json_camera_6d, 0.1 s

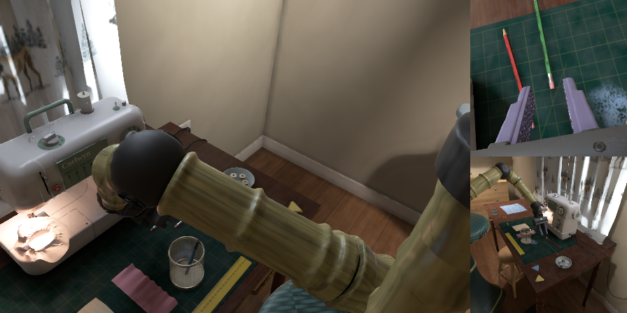R -169 147 958, 32 31 90, 79 44 -43, 32. Camera 812, 7 -77 -64
{"arm": {"position": [-0.169, 0.147, 0.958], "rotation": [0.528, -0.843, 0.106, 0.788, 0.439, -0.432], "gripper": 0.032}}

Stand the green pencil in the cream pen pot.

{"arm": {"position": [-0.166, 0.148, 0.964], "rotation": [0.529, -0.842, 0.106, 0.788, 0.440, -0.431], "gripper": 0.032}}
